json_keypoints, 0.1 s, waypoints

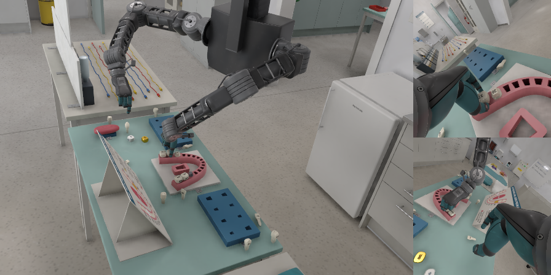R 414 -318 240, 0 1 -100, 48 88 1, 29, tips 15 17 124, 15 77 125, 6 44 74, -10 40 66. L 343 -117 63, -1 -1 -100, 69 73 -1, 13, tips 14 -28 124, 15 -67 125, 7 -45 63, -10 -43 56. Base. Camera 1443 750 1082, -71 -44 -55, -58 81 9
{"right": {"points": [413.9, -318.7, 360.4, 402.4, -339.3, 240.2, 425.9, -296.8, 240.5], "thumb": [15.2, 16.5, 124.3], "index": [15.3, 76.7, 125.3], "middle": [6.1, 43.5, 74.3], "ring": [-9.8, 40.1, 66.0]}, "left": {"points": [344.3, -115.2, 183.0, 354.8, -104.6, 62.8, 331.9, -128.8, 63.2], "thumb": [14.4, -27.7, 124.2], "index": [14.7, -67.4, 125.1], "middle": [6.6, -44.6, 63.0], "ring": [-9.8, -42.6, 55.8]}, "base": [0.0, 0.0, 0.000]}

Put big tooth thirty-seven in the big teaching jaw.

{"right": {"points": [413.9, -318.9, 360.4, 402.6, -339.7, 240.3, 425.6, -297.0, 240.6], "thumb": [15.2, 17.0, 124.4], "index": [15.3, 76.8, 125.3], "middle": [6.1, 43.6, 74.6], "ring": [-9.9, 40.1, 65.8]}, "left": {"points": [343.4, -116.1, 178.0, 350.1, -108.4, 58.0, 336.3, -122.9, 58.0], "thumb": [15.3, -39.4, 121.4], "index": [16.4, -55.7, 122.3], "middle": [6.6, -44.6, 62.9], "ring": [-9.8, -42.6, 55.7]}}
